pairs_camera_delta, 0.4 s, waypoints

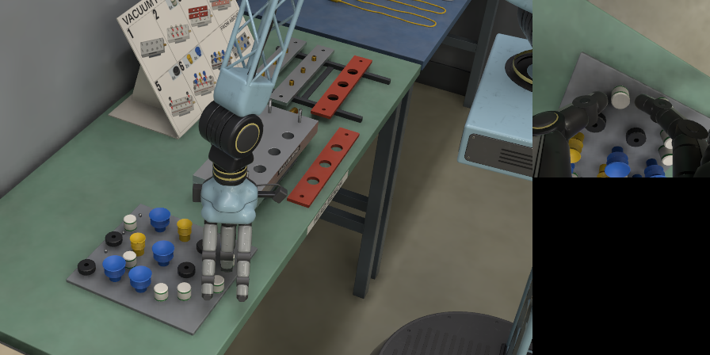R -71 139 1609, -4 80 60, -1 60 -80, 34, tips 0 -30 176, 30 125 157, 0 28 178, -30 125 157. Base. Camera 1144, 5 -78 -62

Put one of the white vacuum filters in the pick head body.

position x=+0 y=+3 z=+3 rotation rx=+0.0 ry=-0.1 rz=+0.1 grip=-1 thumb thumb_x=+0 thumb_y=+1 thumb_z=+0 index index_x=+0 index_y=+0 index_z=+0 middle middle_x=+0 middle_y=-1 middle_z=+0 ring ring_x=+0 ring_y=-1 ring_z=+0 | base forward=-1 left=+0 turn_left=+0.0
